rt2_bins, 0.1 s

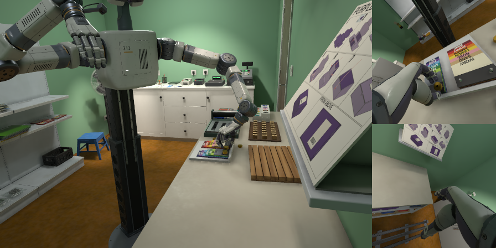R 457 -325 524, 0 0 -100, 100 0 0, 96, tips 15 -12 123, 21 106 124, 4 106 125, -13 107 122, -28 104 102. L 430 308 63, 0 1 -100, 68 74 1, 28, tips 15 -25 124, 24 -68 125, 6 -69 125, -10 -42 61, -21 -40 55. Base. Camera 1233 -605 559, -74 60 -29, 64 77 -5

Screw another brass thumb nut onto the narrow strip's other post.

0 128 128 128 128 128 128 0 128 128 128 128 128 128 128 128 128 128 128 128 128 128 128 128 128 128 127 129 170 177 128 128 128 128 128 128 128 128 128 128 128 129 128 128 128 128 128 128
